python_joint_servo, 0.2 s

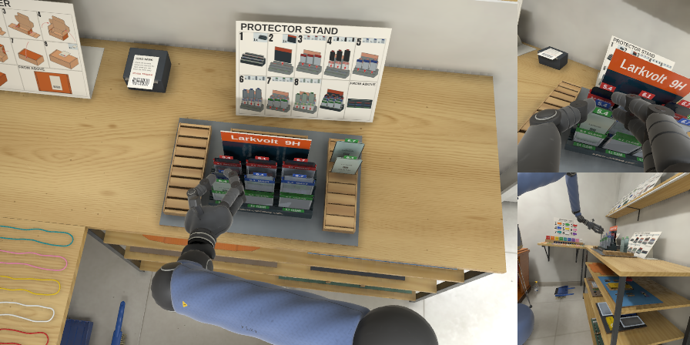R joints 128 4 -124 103 -71 -33 -90, 932 52 1068, 90 -15 -42, -2 -96 28, 26, tips 0 -25 176, 15 22 177, -15 26 179. Torso joints 534. Base. Camera 518 -47 2200, 36 0 -93, 1 -100 0
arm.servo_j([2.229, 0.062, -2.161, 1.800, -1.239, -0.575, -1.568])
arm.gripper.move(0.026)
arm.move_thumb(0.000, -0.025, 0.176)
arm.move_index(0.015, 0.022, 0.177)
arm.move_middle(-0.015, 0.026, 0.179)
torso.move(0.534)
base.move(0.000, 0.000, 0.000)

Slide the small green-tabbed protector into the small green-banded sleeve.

arm.servo_j([2.195, 0.049, -2.178, 1.807, -1.242, -0.610, -1.537])
arm.gripper.move(0.012)
arm.move_thumb(0.000, -0.024, 0.177)
arm.move_index(0.015, 0.023, 0.177)
arm.move_middle(-0.015, 0.022, 0.177)
